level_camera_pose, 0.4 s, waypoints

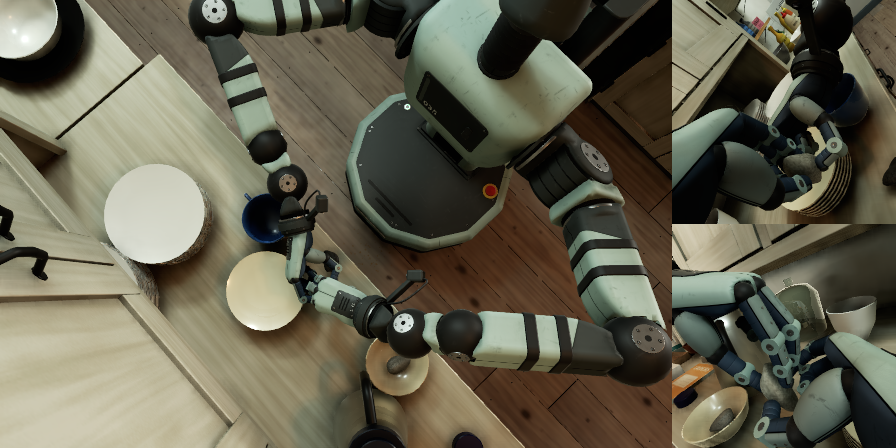R -17 919 0, 74 32 -60, -61 -8 -79, 16, tips 13 19 91, 14 58 92, 5 38 54, -8 36 48. L -23 900 4, -24 97 10, 89 26 -36, 11, tips 12 -23 104, 20 -48 106, 5 -46 105, -8 -34 51. Camera 1048, -1 99 13, 100 1 0
R496730250574532440439492421016t500500500i500500500m500500500r500500500 L494725251476597510589526464011t500500500i500500500m500500500r500500500

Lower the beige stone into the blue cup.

R496730250574532440439492421017t499499500i500501500 L494725251476597510589526464000t501488497i499509497m500505497r500500498
